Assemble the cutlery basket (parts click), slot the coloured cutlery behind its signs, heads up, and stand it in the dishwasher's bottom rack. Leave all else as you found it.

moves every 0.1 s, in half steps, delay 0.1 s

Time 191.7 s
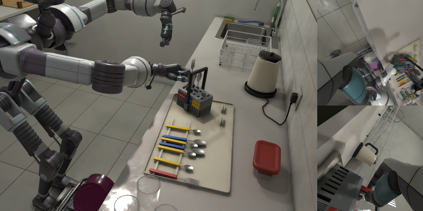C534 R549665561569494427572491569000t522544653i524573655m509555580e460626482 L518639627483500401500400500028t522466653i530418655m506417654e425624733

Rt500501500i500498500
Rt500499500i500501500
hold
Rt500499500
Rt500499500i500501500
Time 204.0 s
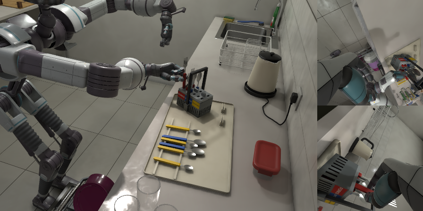C534 R540662554567493426572483567000t522543653i524572655m509555580e457625474 L518639627483500401500400500028t522466653i530418655m506417654e425624733

R503520500
hold
hold
hold
hold
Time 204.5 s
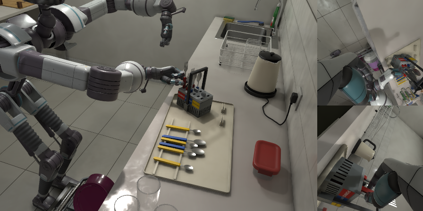C534 R541666554567494426572483567000t522543653i524571655m509555580e457629474 L518639627483500401500400500028t522466653i530418655m506417654e425624733

hold
R500498500
hold
hold
hold
Rt500503499i500497499
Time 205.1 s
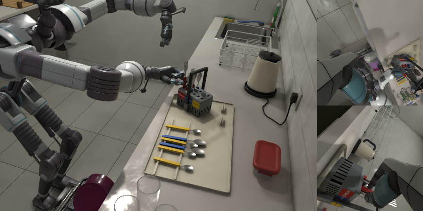C534 R541666554568494426572483567000t522543653i524571655m509555580e457629474 L518639627483500401500400500028t522466653i530418655m506417654e425624733

Rt501500500i500499500
Rt500499500i500501500
hold
Rt500499500i500501500
Rt500499500i500502500
Rt500497500i499503500
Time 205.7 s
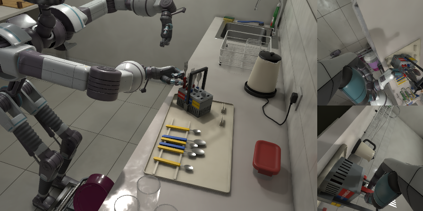C534 R541666554568494426572483567003t522541653i524573655m509555580e457629474 L518639627483500401500400500028t522466653i530418655m506417654e425624733

Rt500498500
Rt500499500i500503500m500500502
Ri500502500m500500505
R495498504502500504500
R487496513507498508500m500497506e500494500
